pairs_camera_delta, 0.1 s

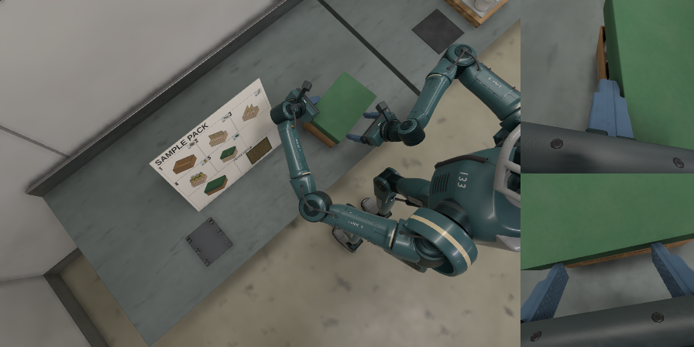R 343 -165 1060, -45 -23 86, 64 -76 13, 89. L 201 -262 1082, 63 -37 68, 61 77 -15, 0. Base. Camera 1121, 0 -21 -98

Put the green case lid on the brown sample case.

R: position x=-6 y=-5 z=+13 rotation rx=+2.4 ry=-1.9 rz=+1.5 | L: position x=+9 y=+7 z=+13 rotation rx=+0.4 ry=+0.4 rz=+1.3 | base forward=+0 left=+0 turn_left=+0.0
